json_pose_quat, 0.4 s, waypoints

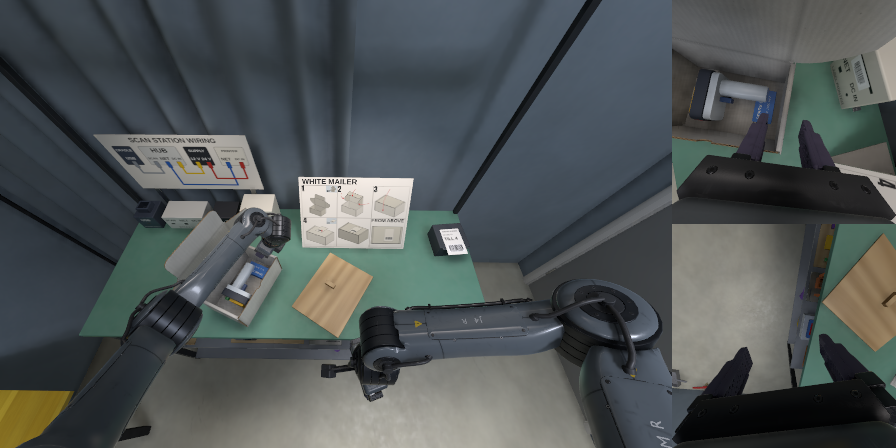R 291 -45 212, 1 4 -100, 89 45 3, 94. L 605 333 151, 11 46 -88, 97 -23 0, 44. Base. Camera 230 12 940, 55 9 -83, 17 -99 0
{"right": {"position": [0.291, -0.045, 0.212], "rotation": [0.005, -0.522, -0.853, -0.018], "gripper": 0.094}, "left": {"position": [0.605, 0.333, 0.151], "rotation": [0.151, -0.762, -0.601, -0.190], "gripper": 0.044}, "base": [0.000, 0.000, 0.000]}

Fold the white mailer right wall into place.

{"left": {"position": [0.611, 0.358, 0.099], "rotation": [0.150, -0.762, -0.600, -0.190]}}
